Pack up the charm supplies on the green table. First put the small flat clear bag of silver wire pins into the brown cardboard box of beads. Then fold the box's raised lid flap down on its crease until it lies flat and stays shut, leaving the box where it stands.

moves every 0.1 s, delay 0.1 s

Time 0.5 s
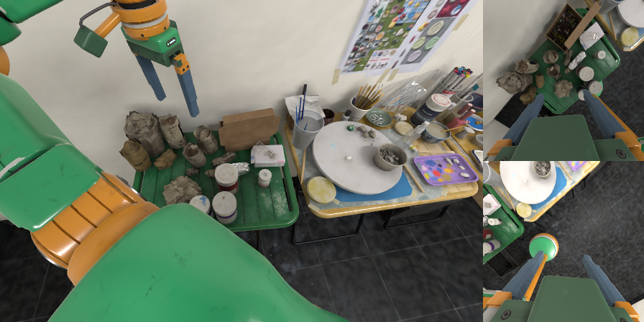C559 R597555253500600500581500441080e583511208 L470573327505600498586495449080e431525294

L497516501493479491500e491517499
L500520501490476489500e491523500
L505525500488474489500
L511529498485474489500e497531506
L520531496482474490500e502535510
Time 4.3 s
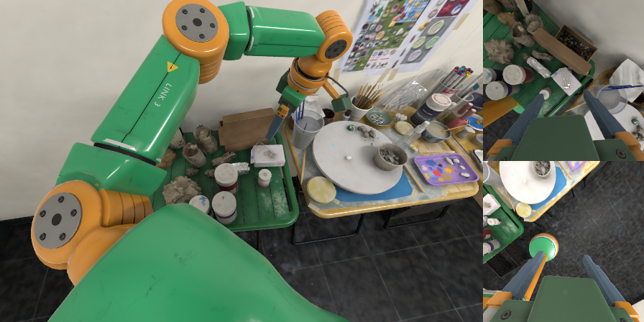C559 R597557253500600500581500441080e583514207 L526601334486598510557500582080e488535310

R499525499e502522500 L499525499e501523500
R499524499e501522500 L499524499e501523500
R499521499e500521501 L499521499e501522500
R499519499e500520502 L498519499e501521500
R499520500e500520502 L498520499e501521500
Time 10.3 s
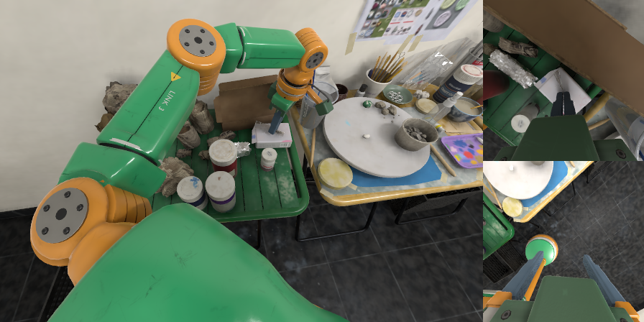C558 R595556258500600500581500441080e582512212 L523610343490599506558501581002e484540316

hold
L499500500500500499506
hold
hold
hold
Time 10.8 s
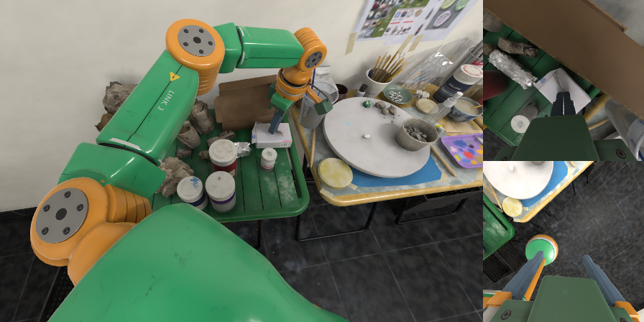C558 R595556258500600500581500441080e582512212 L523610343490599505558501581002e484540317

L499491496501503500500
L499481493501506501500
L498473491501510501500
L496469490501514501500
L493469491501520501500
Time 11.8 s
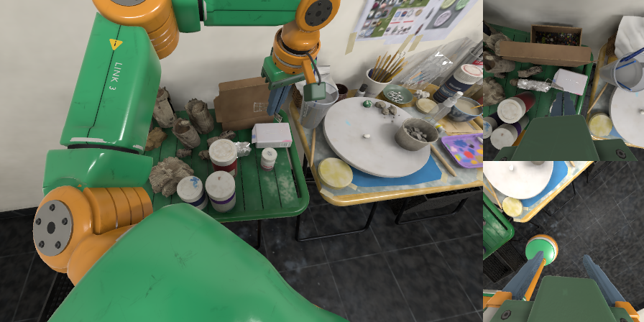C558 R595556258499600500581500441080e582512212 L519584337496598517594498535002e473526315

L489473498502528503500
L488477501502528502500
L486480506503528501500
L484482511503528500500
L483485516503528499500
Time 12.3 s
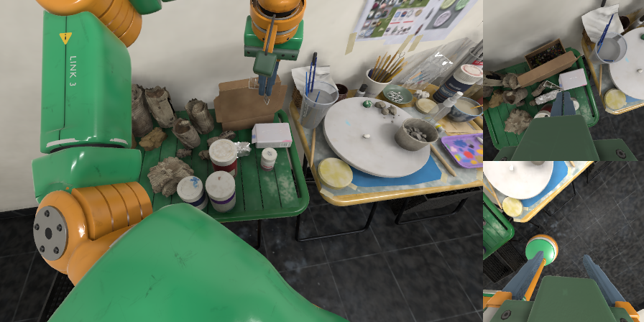C558 R595556258499600500581500441080e582512212 L512571338505597523599499483002e462522314

L482489519503528499500
L482493520504528500500
L482496521504528500500
L483499522503528499500
L484502522503528499500
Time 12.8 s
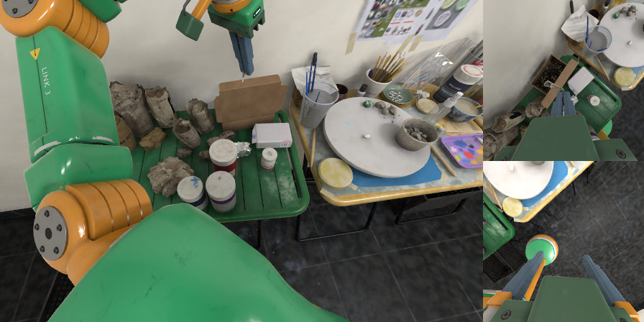C558 R595556258499600500581500441080e582512212 L503566349520595523577499436002e450527313

L484505523502528499500e494507500
L484507523502528498500
L485509521501527498500
L487510519501525499500
L491508515502519499500
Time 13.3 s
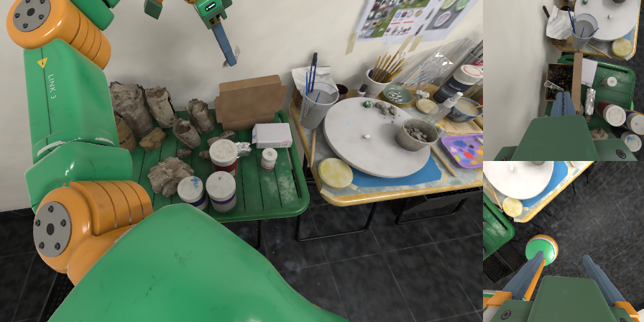C559 R594558254500600500580500440080e580514208 L495571359535593511534498406002e448534313

L495505509502512499500
L498502503501506500500
L499500500
hold
L500500499
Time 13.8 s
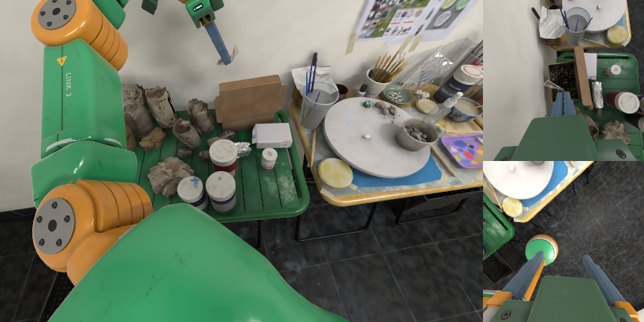C559 R594558254500600500580500440080e580514208 L493573363537593507519500402002e452535314

hold
hold
L501499499
hold
hold
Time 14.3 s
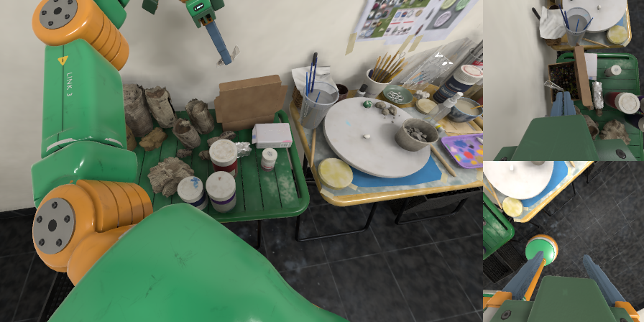C559 R594558254500600500580500440080e580514208 L494573363537593507519500402002e453535314

hold
L501509500500502500500
L502519501499504500500
L502530502499507500500
L502537504499508500500
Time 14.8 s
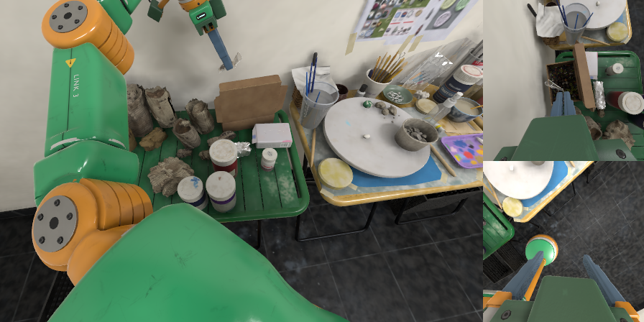C558 R595556258500600500581500441080e582512212 L494579366537593505515499401002e454536317

L503540503499507500500
L503538502500505500500
L503536500
L503535499
L503533499
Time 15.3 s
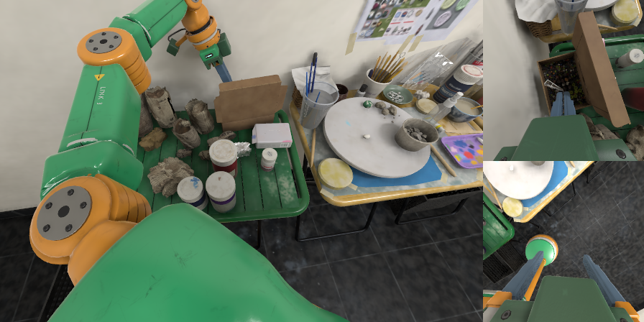C559 R594558254500600500580500440080e580514208 L496600365538593501506498400002e456546317

L503530499500501500500
L502523499
L501516498e503504501
L500511498
L500508498500500500510
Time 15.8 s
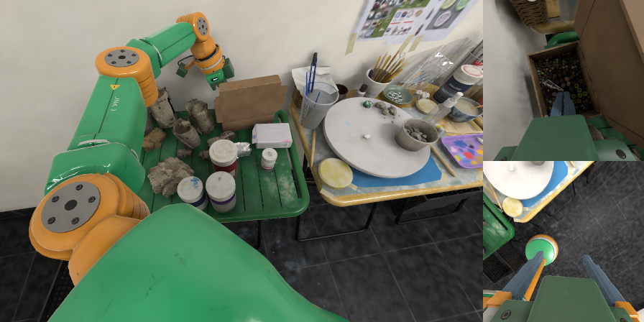C559 R594558254500600500580500440080e580514208 L497613365537593500506498400002e457552317

L500505499500500500509
hold
hold
L499499498500500500509
hold
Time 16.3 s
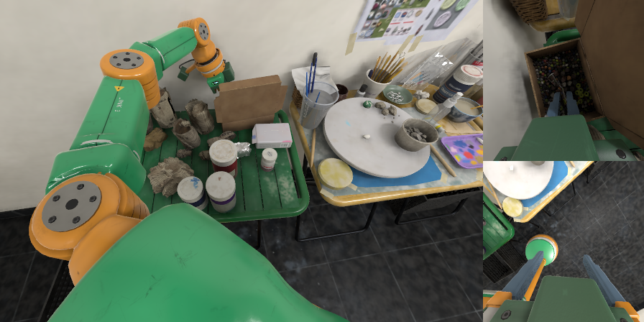C559 R594558254500600500580500440080e580514208 L497615366538593500506498400013e458553318

hold
hold
hold
hold
hold
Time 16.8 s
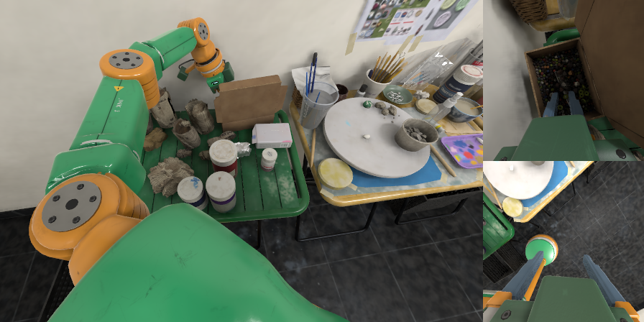C559 R594558254500600500580500440080e580514208 L497615366538593500506498400020e458553318

hold
L500499498
hold
hold
hold
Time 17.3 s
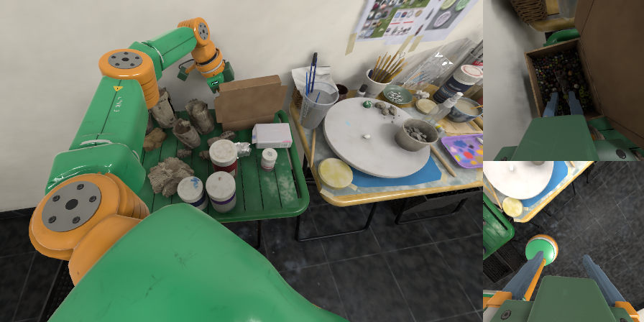C559 R594558254500600500580500440080e580514208 L497615365538593500506498400020e458553318

hold
hold
hold
hold
hold
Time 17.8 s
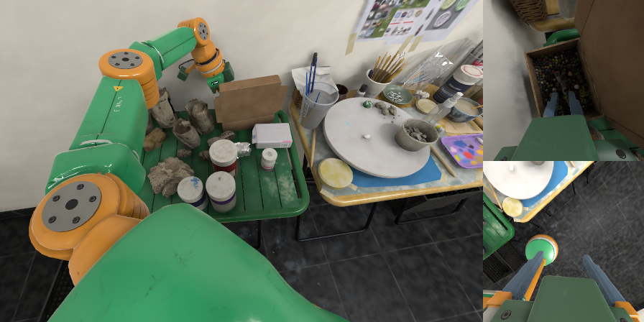C559 R594558254500600500580500440080e580514208 L497615365538593500506498400020e458553318

hold
hold
hold
hold
hold
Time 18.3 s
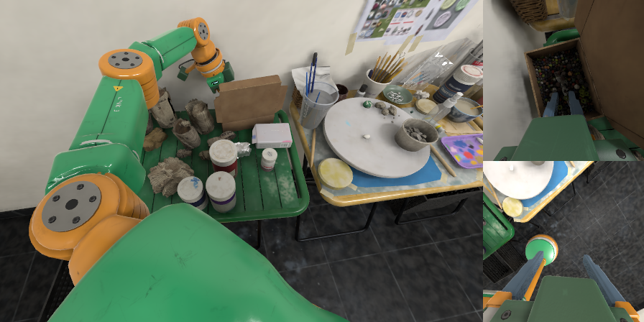C559 R594558254500600500580500440080e580514208 L497615365538593500506498400020e458553318

hold
hold
hold
hold
hold
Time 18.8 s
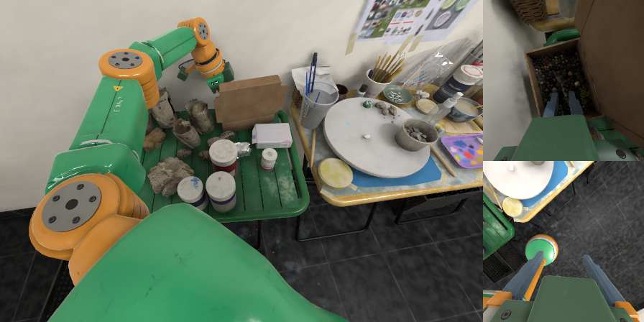C559 R594558254500600500580500440080e580514208 L497615365538593500506498400020e458553318

hold
hold
hold
hold
hold
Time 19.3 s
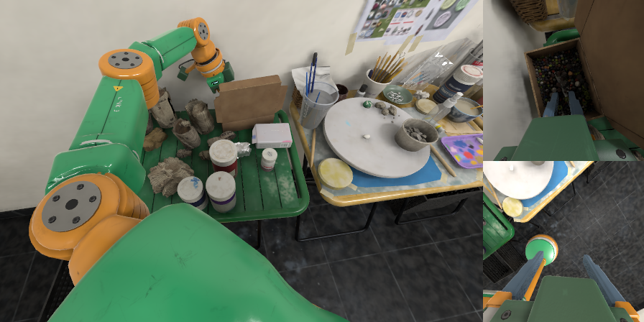C559 R594558254500600500580500440080e580514208 L497615365538593500506498400020e458553318

hold
hold
hold
hold
hold
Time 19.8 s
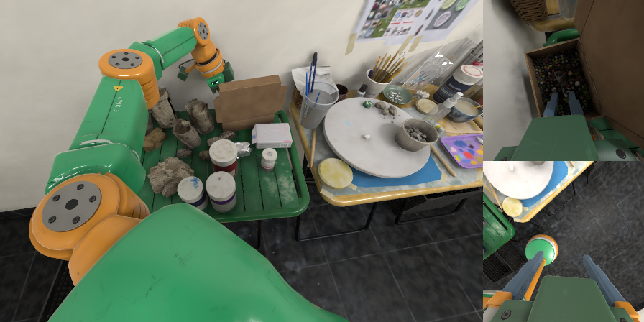C559 R594558254500600500580500440080e580514208 L497615365538593500506498400020e458553318

hold
hold
hold
hold
hold
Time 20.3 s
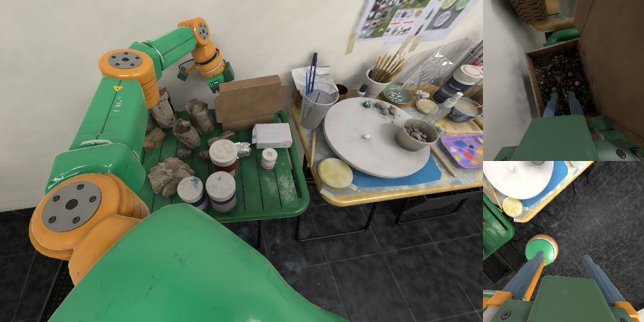C559 R594558254500600500580500440080e580514208 L497615365538593500506498400020e458553318

hold
hold
hold
hold
hold
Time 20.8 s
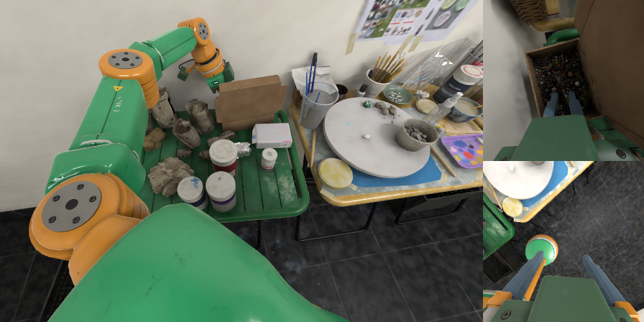C559 R594558254500600500580500440080e580514208 L497615365538593500506498400020e458553318

hold
hold
hold
hold
hold
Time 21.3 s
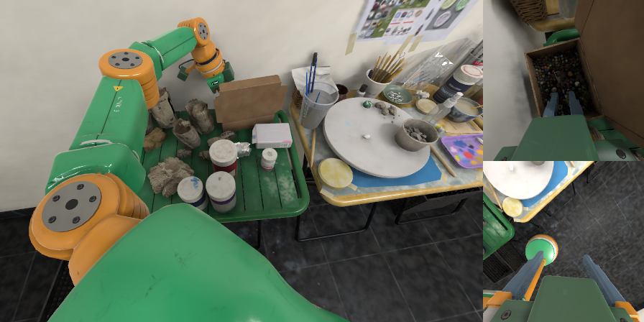C559 R594558254500600500580500440080e580514208 L497615365538593500506498400020e458553318

hold
hold
hold
hold
hold
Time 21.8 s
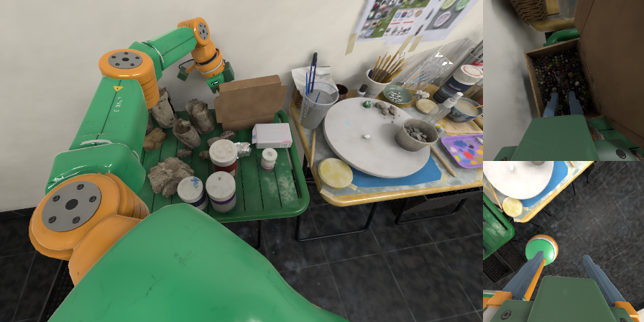C559 R594558254500600500580500440080e580514208 L497615365538593500506498400020e458553318

hold
hold
hold
hold
hold
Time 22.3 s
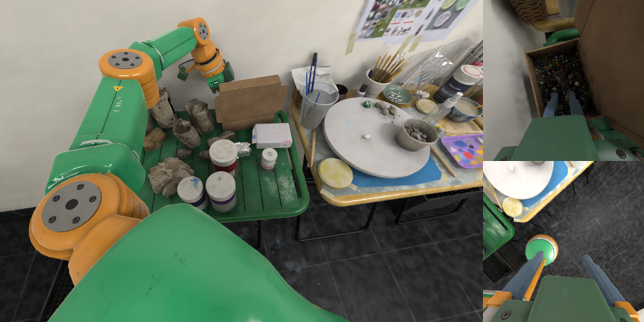C559 R594558254500600500580500440080e580514208 L497615365538593500506498400020e458553318

hold
hold
hold
hold
hold
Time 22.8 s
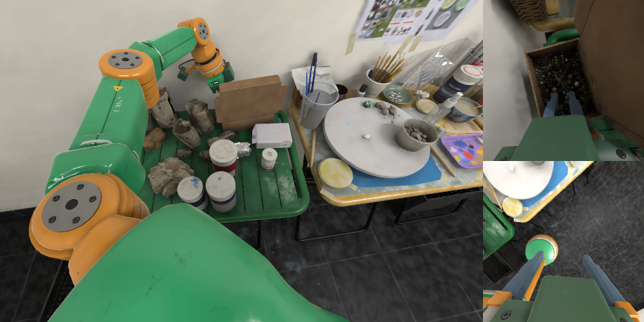C559 R594558254500600500580500440080e580514208 L497615365538593500506498400020e458553318

hold
hold
hold
hold
hold
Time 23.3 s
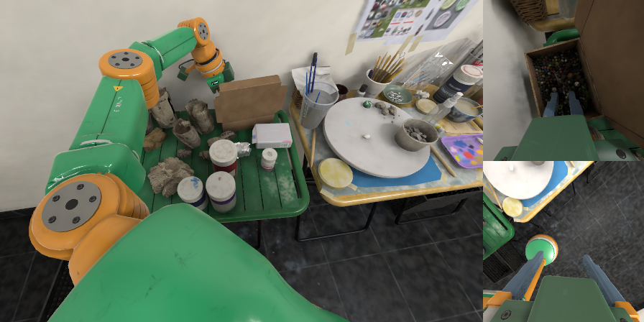C559 R594558254500600500580500440080e580514208 L497615365538593500506498400020e458553318

hold
hold
hold
hold
hold
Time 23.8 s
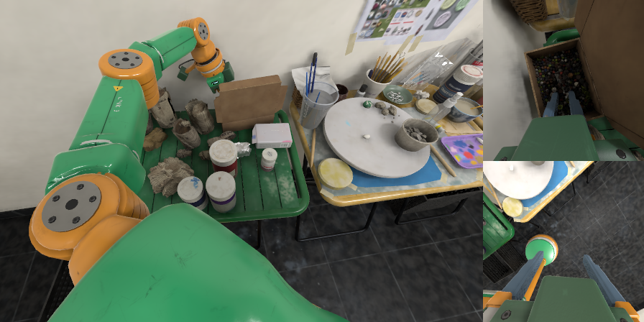C559 R594558254500600500580500440080e580514208 L497615365538593500506498400020e458553318

hold
hold
hold
hold
hold
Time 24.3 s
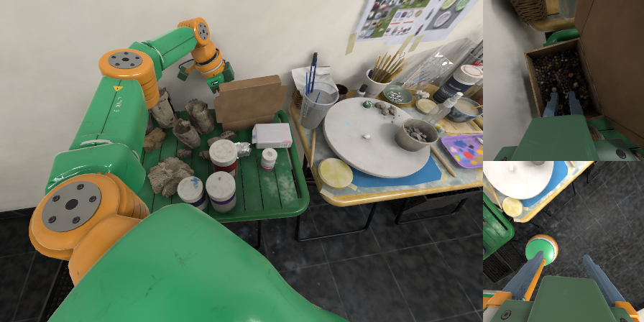C559 R594558254500600500580500440080e580514208 L497615365538593500506498400020e458553318

hold
hold
hold
hold
hold
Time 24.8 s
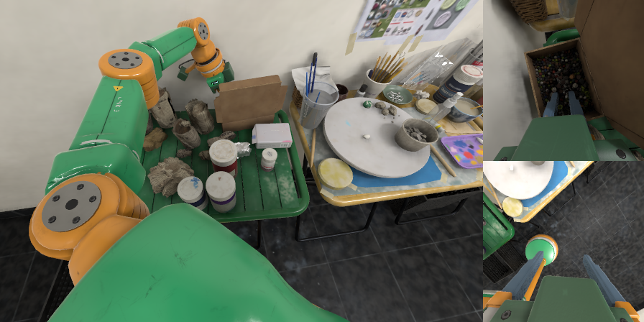C559 R594558254500600500580500440080e580514208 L497615365538593500506498400020e458553318

hold
hold
hold
hold
hold
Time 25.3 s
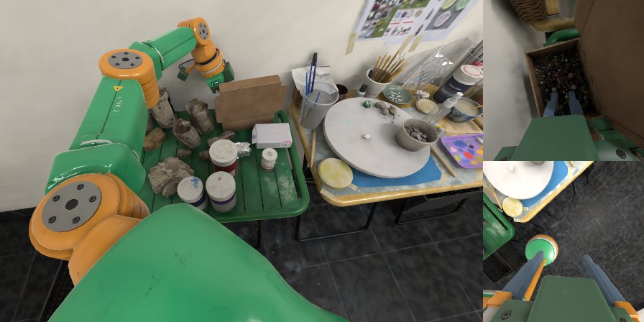C559 R594558254500600500580500440080e580514208 L497615365538593500506498400020e458553318

hold
hold
hold
hold
hold
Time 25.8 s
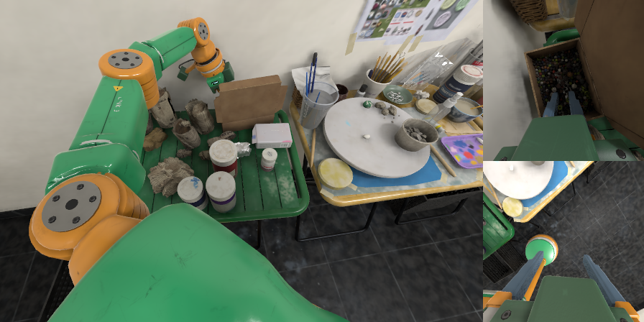C559 R594558254500600500580500440080e580514208 L497615365538593500506498400020e458553318

hold
hold
hold
hold
hold
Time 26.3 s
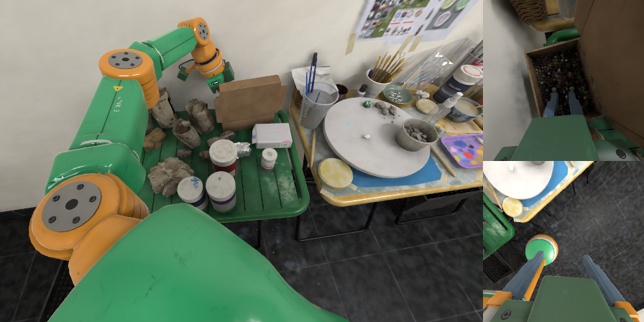C559 R594558254500600500580500440080e580514208 L497615365538593500506498400020e458553318

hold
hold
L499491498
L498481499
L497469499
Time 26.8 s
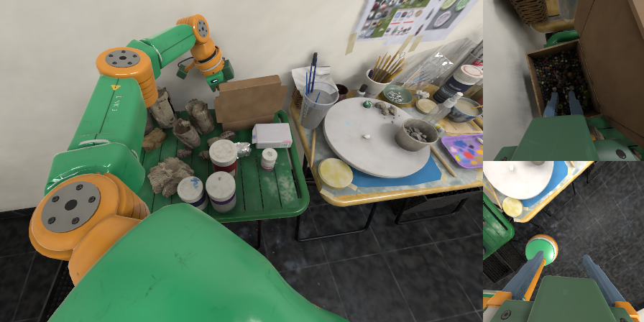C559 R594558254500600500580500440080e580514208 L497612365537593500506498400020e457552317

L496459498501499500500
L496452497501497500500
L497450496500495500500
L498451494500492499500
L500456493501489499500
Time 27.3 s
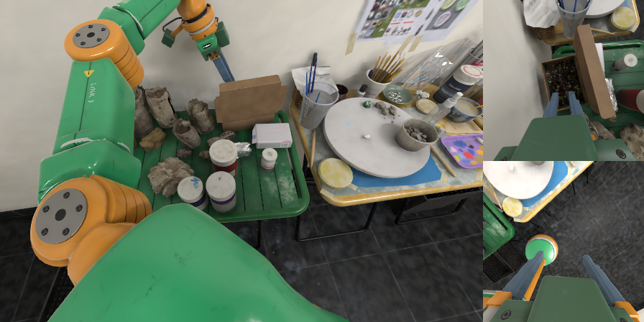C559 R594558254500600500580500440080e580514208 L495589365538593503511499401020e454543317

L500467494501490499500e493484494
L500478495501493499500
L500489497
L500496498500499500500
hold
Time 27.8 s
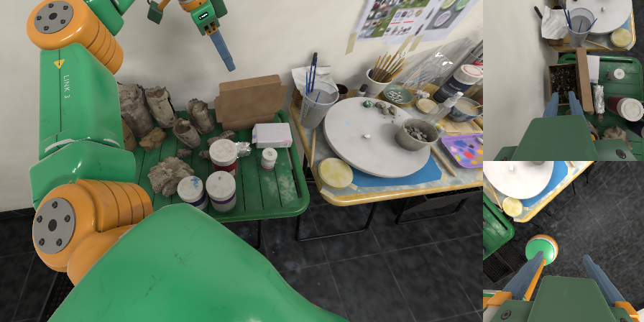C558 R595556258500600500581500441080e582512212 L495574365538592510525500403020e451534316

hold
hold
hold
hold
hold
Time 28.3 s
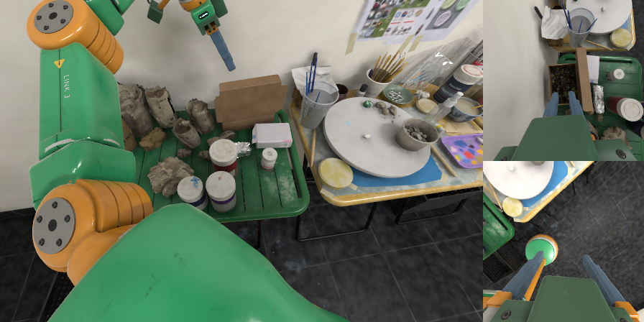C559 R594558254500600500580500440080e580514208 L495576363538592509523500403020e450536314

hold
hold
hold
hold
hold
